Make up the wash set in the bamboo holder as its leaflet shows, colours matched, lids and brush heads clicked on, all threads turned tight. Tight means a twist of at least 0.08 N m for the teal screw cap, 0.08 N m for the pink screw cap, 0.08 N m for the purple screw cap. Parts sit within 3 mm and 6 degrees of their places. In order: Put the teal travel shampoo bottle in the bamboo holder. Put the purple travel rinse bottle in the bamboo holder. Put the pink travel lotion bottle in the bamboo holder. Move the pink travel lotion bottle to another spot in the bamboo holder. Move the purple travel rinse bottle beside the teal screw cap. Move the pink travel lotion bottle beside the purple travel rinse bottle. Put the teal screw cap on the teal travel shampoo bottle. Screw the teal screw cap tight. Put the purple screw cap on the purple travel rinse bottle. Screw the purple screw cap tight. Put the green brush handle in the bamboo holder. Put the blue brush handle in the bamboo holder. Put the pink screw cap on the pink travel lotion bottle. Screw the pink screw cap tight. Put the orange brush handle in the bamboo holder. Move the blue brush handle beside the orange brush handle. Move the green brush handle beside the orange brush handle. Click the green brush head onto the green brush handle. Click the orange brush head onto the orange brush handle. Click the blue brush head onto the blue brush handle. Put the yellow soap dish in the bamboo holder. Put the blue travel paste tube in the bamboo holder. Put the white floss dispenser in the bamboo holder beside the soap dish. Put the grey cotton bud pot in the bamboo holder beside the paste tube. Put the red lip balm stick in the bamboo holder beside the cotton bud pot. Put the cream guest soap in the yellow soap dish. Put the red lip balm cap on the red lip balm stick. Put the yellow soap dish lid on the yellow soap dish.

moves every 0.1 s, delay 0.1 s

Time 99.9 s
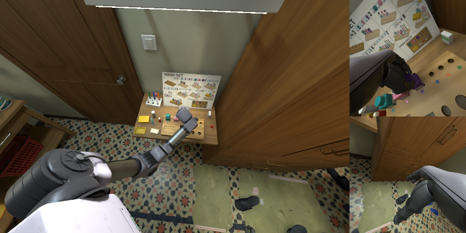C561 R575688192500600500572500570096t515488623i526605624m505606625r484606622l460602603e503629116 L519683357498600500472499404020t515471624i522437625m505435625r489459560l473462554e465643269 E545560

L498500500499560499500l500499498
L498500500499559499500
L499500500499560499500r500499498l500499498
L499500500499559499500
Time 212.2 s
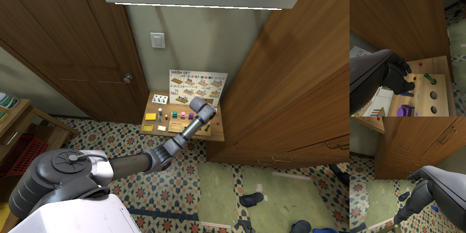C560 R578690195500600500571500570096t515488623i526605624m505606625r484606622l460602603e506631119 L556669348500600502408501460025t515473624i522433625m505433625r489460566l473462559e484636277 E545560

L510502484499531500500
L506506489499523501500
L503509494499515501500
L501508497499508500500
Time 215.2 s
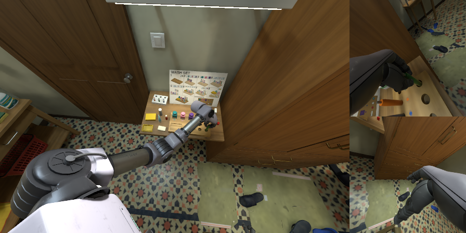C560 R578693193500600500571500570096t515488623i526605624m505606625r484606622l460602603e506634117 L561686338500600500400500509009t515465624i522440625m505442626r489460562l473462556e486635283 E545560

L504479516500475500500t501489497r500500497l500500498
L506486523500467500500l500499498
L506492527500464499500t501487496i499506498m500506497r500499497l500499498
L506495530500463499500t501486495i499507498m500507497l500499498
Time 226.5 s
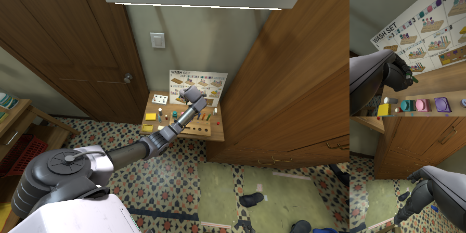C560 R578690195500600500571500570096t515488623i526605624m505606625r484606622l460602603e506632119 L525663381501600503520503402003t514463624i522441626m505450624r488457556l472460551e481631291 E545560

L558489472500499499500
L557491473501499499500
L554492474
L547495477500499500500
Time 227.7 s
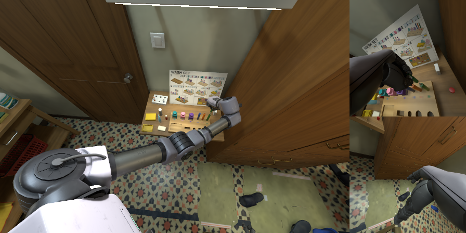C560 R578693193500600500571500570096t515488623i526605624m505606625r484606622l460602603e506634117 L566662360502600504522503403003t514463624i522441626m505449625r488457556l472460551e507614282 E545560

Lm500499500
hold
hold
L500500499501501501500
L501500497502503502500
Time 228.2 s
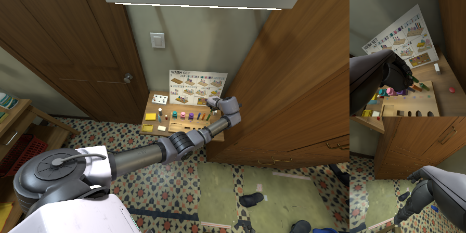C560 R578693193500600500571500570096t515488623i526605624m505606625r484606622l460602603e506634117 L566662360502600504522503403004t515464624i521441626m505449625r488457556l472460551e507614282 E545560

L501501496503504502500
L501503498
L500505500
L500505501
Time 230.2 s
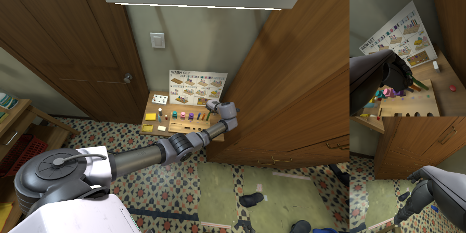C560 R578693194500600500571500570096t515488623i526605624m505606625r484606622l460602603e506634117 L566668359500600507518507402003t514463624i521441626m505450625r488457556l472460551e506616281 E545560

L499508499
L499509498i498522490
L498511497
L498512497m500504498
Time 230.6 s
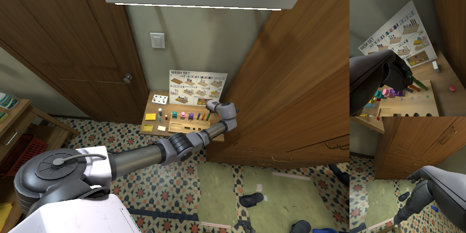C560 R578693194500600500571500570096t515488623i526605624m505606625r484606622l460602603e506634117 L566669360500600507518507402002t514462623i521441626m505450624r488457556l472460551e506616282 E545560

hold
L498508497
L498503498
L498502498
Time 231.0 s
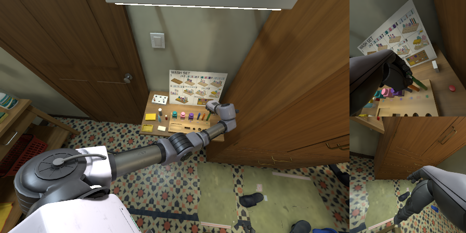C560 R578693194500600500571500570096t515488623i526605624m505606625r484606622l460602603e506634117 L566671359501600508518507402002t514462623i521441626m505450624r488457556l472460551e506616282 E545560

hold
hold
hold
L500500500500500500500
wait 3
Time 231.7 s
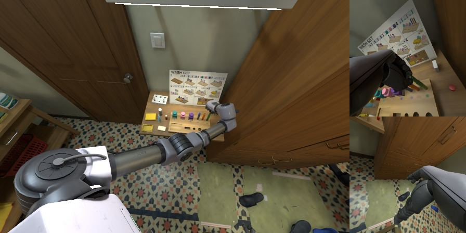C560 R578693194500600500571500570096t515488623i526605624m505606625r484606622l460602603e506634117 L566670359500600507518507402002t514462623i521441626m505450624r488457556l472460551e506616282 E545560

L500502499t504484494i499514495m500502499
Lt501497499i500502499m500501500
L499502499499499501500t500501500i500499500m500499500
hold
Lt500501500m500499500
L500502500i500499500m500498500
Lt500504500i500496500m500495500
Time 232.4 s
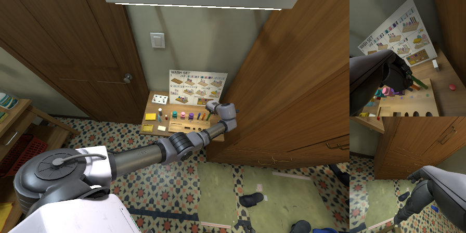C560 R578693194500600500571500570096t515488623i526605624m505606625r484606622l460602603e506634117 L566671359500600506519506402006t514465624i522439626m505449624r488457556l472460551e506615282 E545560

Lt501508500i501493499m500487500r500502504l500501503
Lt501508500m500487500r500503506l501502505
Lt501504501i500498500m500491501r500502508l501502506
L500498500i500501500l500501505
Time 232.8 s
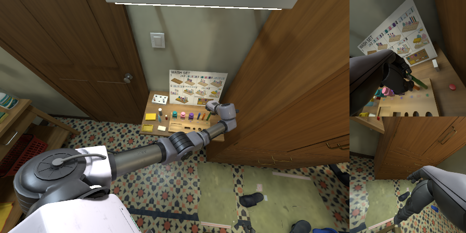C560 R578693193500600500571500570096t515488623i526605624m505606625r484606622l460602603e506634117 L566671359499600506519506402021t515471624i522433625m505438624r489459559l473461554e506615282 E545560

L499487499r500500504
L495478501t500501500i500501500m500499500l500500502
L476484510500501500500t500501500i500499500m500499500
L455497520499501500500i500499500
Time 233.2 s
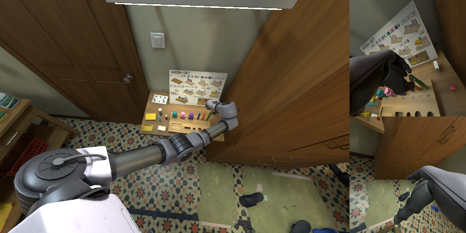C560 R578690195500600500571500570096t515488623i526605624m505606625r484606622l460602603e506631119 L564664361500600506520506402024t515473625i522434625m505434625r489460565l473462559e505614282 E545560

L441507526499501500500
L440510528499501500500
L441512528499501500500
L441512528499501500500
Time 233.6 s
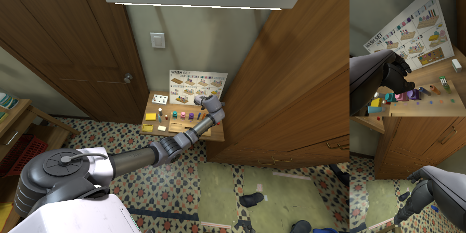C560 R578690195500600500571500570096t515488623i526605624m505606625r484606622l460602603e507631119 L543665370500600505518505402025t515473625i522433625m505433625r489460566l473462559e492627284 E545560

L440513528
L440513529499501501500
L442512528499502500500
L442512528
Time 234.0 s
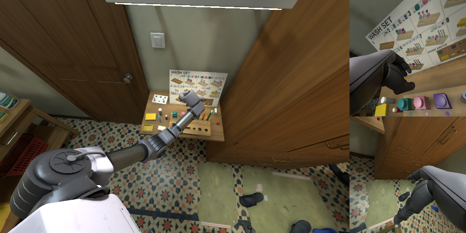C560 R578690195500600500571500570096t515488623i526605624m505606625r484606622l460602603e507631118 L518670382500600504516504401025t515473625i522433625m505433625r489460566l473462559e475635290 E545560

L441513527499501500500
L440513528
L442512528499501500500
L442513528
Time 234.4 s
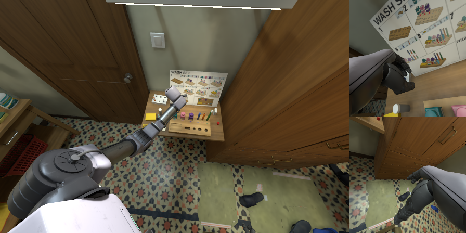C560 R578690195500600500571500570096t515488623i526605624m505606625r484606622l460602603e507631118 L494675393501600502514502401025t515473625i522433625m505433625r489460566l473462559e456638298 E545560

L440513527499501500500
L441513527
L445514526500501500500
L454515522500501500500
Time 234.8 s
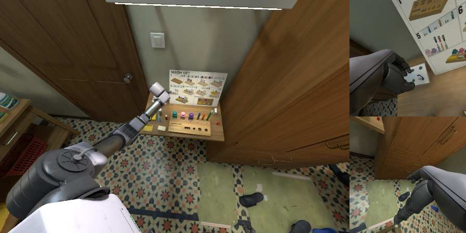C560 R578693193500600500571500570096t515488623i526605624m505606625r484606622l460602603e506634117 L471683404501600501512501401025t515473625i522433625m505433625r489460566l473462559e439637304 E545560

L468515515500501500500
L482514508
L493510503
L497506501
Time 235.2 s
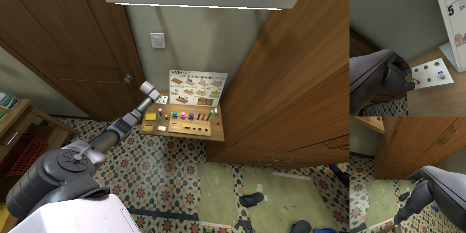C560 R578690195500600500571500570096t515488623i526605624m505606625r484606622l460602603e506631119 L456687411501600500512500401025t515473625i522433625m505433625r489460566l473462559e433631309 E545560

hold
hold
hold
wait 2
L500508500499498501500
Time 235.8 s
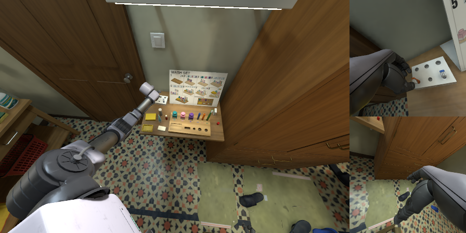C560 R578693193500600500571500570096t515488623i526605624m505606625r484606622l460602603e506634117 L456690411501600501511500401025t515473625i522433625m505433625r489460566l473462559e434633308 E545560

L500516500499496501500
L501518500
L501516500t500497500i500501500m500502500
L500510500t500494500i500504500m500505500
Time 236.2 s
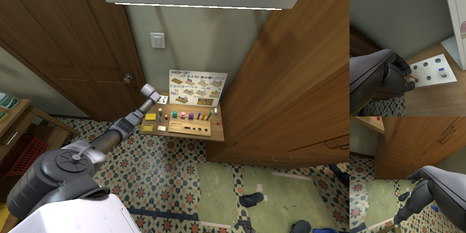C560 R578693193500600500571500570096t515488623i526605624m505606625r484606622l460602603e506634117 L456696411500600499515499401025t515473625i522433625m505433625r489460566l473462559e438633309 E545560

L500506500i500504500m500505500
Lt500495500i500505500m500505500
Lt500495500i500505500m500505500
Lt500495500i500505500m500505500
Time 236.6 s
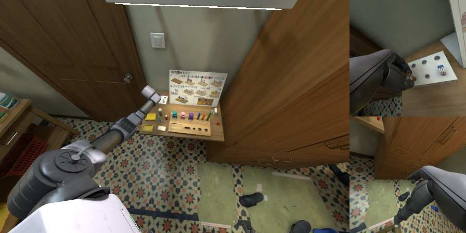C560 R578693193500600500571500570096t515488623i526605624m505606625r484606622l460602603e506634117 L456699411500600500515500401015t515467625i522437625m505439625r489460566l473462559e439633309 E545560

Lt500495500i500505500m500505500
Lt500500499i500500499m500505500
Li500500499m500505499
Lt501493498i500504499m500501499
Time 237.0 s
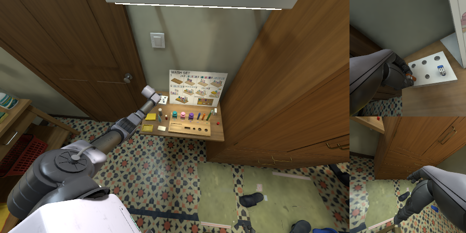C560 R578693193500600500571500570096t515488623i526605624m505606625r484606622l460602603e506634117 L456698411500600500515500401008t514465625i522440626m505445626r489460566l473462559e439633309 E545560

Lt501486497i499508499m500503498r500500498l500500499
L500498500t502483495i499509498m500505497r500500497l500500497
L500488500t502486496i499510497r500500497
L502475499i499512496r500500497l500500498
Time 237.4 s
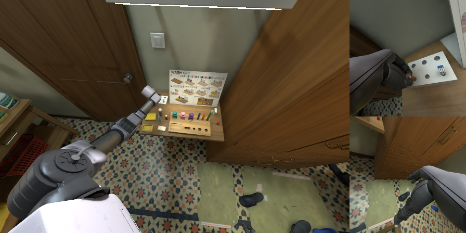C560 R578693193500600500571500570096t515488623i526605624m505606625r484606622l460602603e506634117 L456698411500600500515500401004t514462624i522439626m505448624r489460564l473462558e439633309 E545560

L512463494t502487496m500502499r500500497l500500498
L525458488500499500500t503486495r500500497l500500498
L541462480t503484494i499513495m500502499r500499497l500500498
L550472476500499500500t503483494i499514495m500503499r500499497l500499498
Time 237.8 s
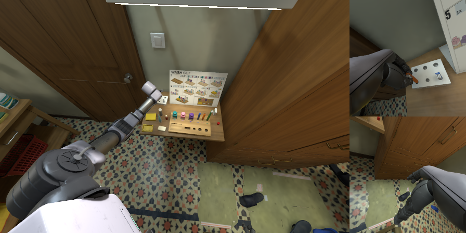C560 R578691195500600500571500570096t515488623i526605624m505606625r484606622l460602603e506631119 L460683409500600500516500401003t514462624i522439626m505449623r489460560l473462555e434632308 E545560

L556479473500499500500t503482493i499515494l500499498
L557484472500498499500r500499498l500499498
L559485471t504482493l500499498
L558487471500499500500r500499499
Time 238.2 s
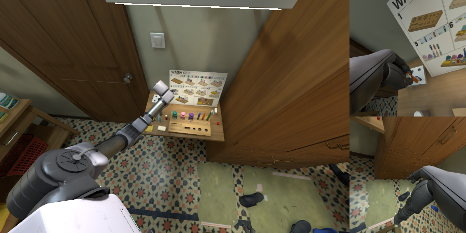C560 R578690195500600500571500570096t515488623i526605624m505606625r484606622l460602603e506632119 L481673399500600501518501402002t514462624i522440626m505449624r488459557l473461552e446636303 E545560

L558487472
L557488472500499500500
L558487472
L558487471501499499500
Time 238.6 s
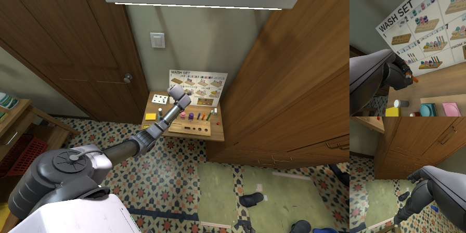C560 R578693194500600500571500570096t515488623i526605624m505606625r484606622l460602603e506634117 L506670386500600502519502402002t514461624i522439626m505449624r488458556l472460551e466639294 E545560

L557487472
L556488472500499500500
L556487472500499500500
L558488471
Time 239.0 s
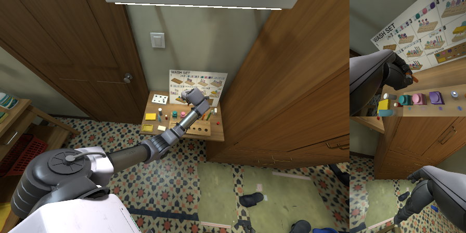C560 R578693193500600500571500570096t515488623i526605624m505606625r484606622l460602603e506634117 L529664374501600502520502402002t514461624i522439626m505449624r488458556l472460551e484634286 E545560

L554491473500499499500i499516494m500501499r500499500l500499500
L546494477
L531501485500499500500
L519506491
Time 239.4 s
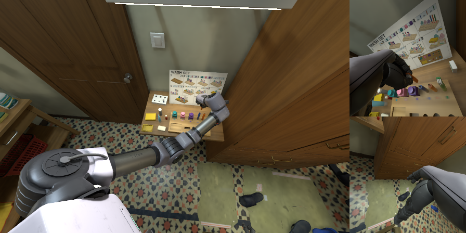C560 R578693193500600500571500570096t515488623i526605624m505606625r484606622l460602603e506634117 L551660363501600503521502402002t514461624i522439626m505449624r488457556l472460551e498625281 E545560

L509507496
L503504498
hold
L500501500
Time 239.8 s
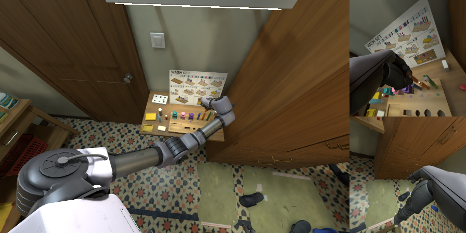C560 R578693193500600500571500570096t515488623i526605624m505606625r484606622l460602603e506634117 L557662360501600503522503402002t514461624i522439626m505449624r488457556l472459551e501622280 E545560

hold
Lt505482493m500501500
hold
hold
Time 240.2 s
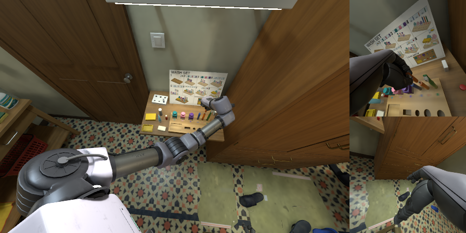C560 R578693193500600500571500570096t515488623i526605624m505606625r484606622l460602603e506634117 L557663360501600503522502402002t514461624i522439626m505449624r488457556l472459551e501623280 E545560

L500500499502501499500
L500501498505503499500
L500503497506503499500
L500503498
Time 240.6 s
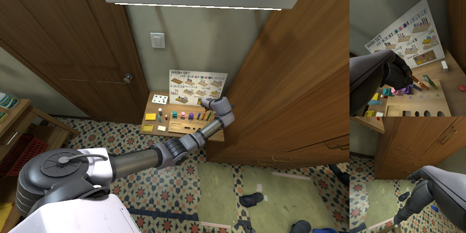C560 R578693194500600500571500570096t515488623i526605624m505606625r484606622l460602603e506634117 L557663360502600506520505402003t515461624i522439626m505449624r488457556l472459551e500624278 E545560

L500504499
L500504500i499517493m500500501
L500505500
L500505500
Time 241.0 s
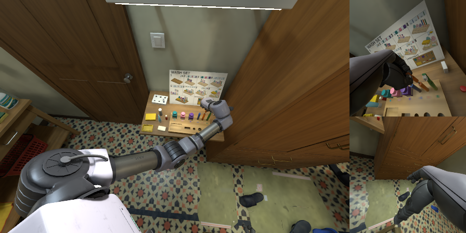C560 R578693194500600500571500570096t515488623i526605624m505606625r484606622l460602603e506634117 L557664360503600509519508402003t515461624i522439626m505449624r488457556l472459551e500626277 E545560

L500505501
L500505500
L500506500
L500506500
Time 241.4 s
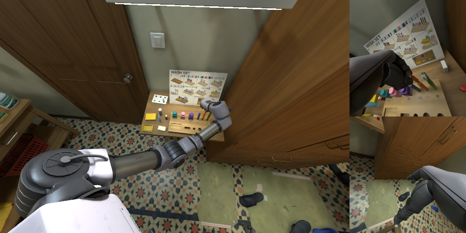C560 R578693194500600500571500570096t515488623i526605624m505606625r484606622l460602603e506634117 L557666360503600509519508402003t515461624i522439626m505448625r488457556l472459551e499626277 E545560

L500505500
L500506500
L499507499
L499500499i499516494
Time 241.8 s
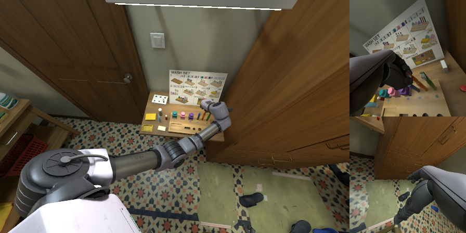C560 R578693194500600500571500570096t515488623i526605624m505606625r484606622l460602603e506634117 L557668360503600509519509402002t515461624i522439626m505448625r488457556l472459551e499626277 E545560

hold
hold
hold
hold
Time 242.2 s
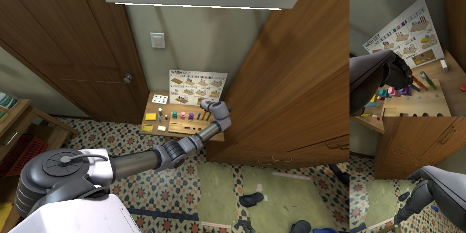C560 R578690195500600500571500570096t515488623i526605624m505606625r484606622l460602603e506631119 L555665362503600509520508402003t515461624i522439626m505448625r488457556l472459551e498624278 E545560

hold
L499496500
L499491500
L500488500
L501490500
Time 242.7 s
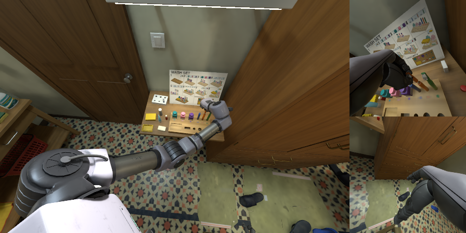C560 R578690195500600500571500570096t515488623i526605624m505606625r484606622l460602603e506631119 L555663362503600509520508402003t515461624i522439626m505448625r488457556l472459551e498624278 E545560

L501493500
hold
hold
hold
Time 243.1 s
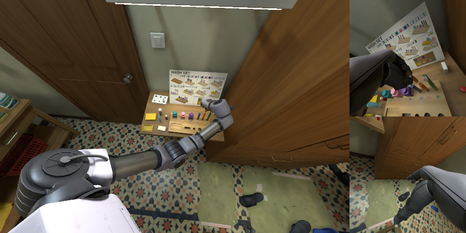C560 R578693193500600500571500570096t515488623i526605624m505606625r484606622l460602603e506634117 L557663360503600509519508402003t515461624i522439626m505448625r488457556l472459551e500626277 E545560

Lt504483494i499517494
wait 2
L500501500i498518493m500501499
L499503499499500500500
L499505499
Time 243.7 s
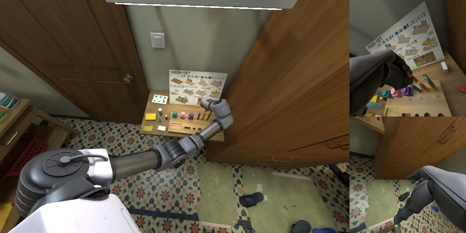C560 R578693193500600500571500570096t515488623i526605624m505606625r484606622l460602603e506634117 L557663360503600509519508402003t515461624i522439626m505448625r488457556l472459551e500626277 E545560

L499506499
L500506499
L500506500
L500506500
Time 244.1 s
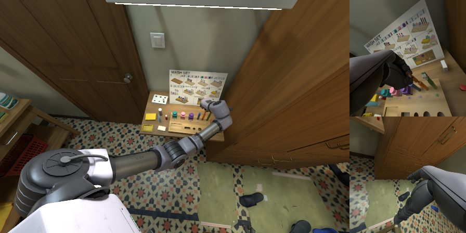C560 R578693193500600500571500570096t515488623i526605624m505606625r484606622l460602603e506634117 L556665359503600508519507402003t515461624i522439626m505448625r488457556l472459551e499626277 E545560

L500506500
L500506500
L500506500
L500506500
